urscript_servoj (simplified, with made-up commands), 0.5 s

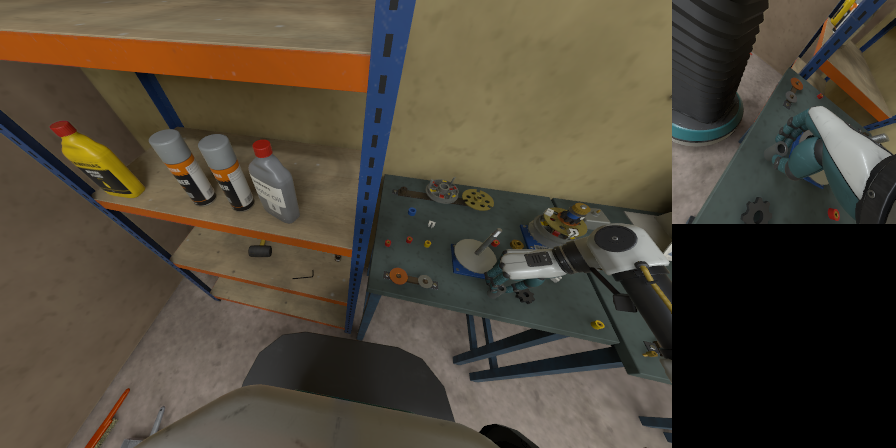R joints 5 60 106 98 -90 -67, 360 -368 54, -4 1 -100, 8 100 0, 17, tips 16 29 124, 24 62 125, 6 61 125, -10 40 62, -21 40 56. Torso joints 360. Base. Head 9 51. Camera 80 6 604, 60 10 -79, 15 -99 -1
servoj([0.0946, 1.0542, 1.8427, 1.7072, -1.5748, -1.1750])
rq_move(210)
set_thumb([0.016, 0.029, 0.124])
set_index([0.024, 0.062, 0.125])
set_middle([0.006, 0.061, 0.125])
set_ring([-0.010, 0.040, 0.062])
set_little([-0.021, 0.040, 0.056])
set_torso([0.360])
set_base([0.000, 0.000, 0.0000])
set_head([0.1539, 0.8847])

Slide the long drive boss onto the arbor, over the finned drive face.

servoj([0.3486, 1.0736, 1.8849, 1.7667, -1.7090, -0.8342])
rq_move(250)
set_thumb([0.016, 0.042, 0.121])
set_index([0.022, 0.056, 0.123])
set_middle([0.005, 0.054, 0.122])
set_ring([-0.010, 0.041, 0.057])
set_little([-0.021, 0.041, 0.052])
set_base([0.000, 0.000, 0.0001])
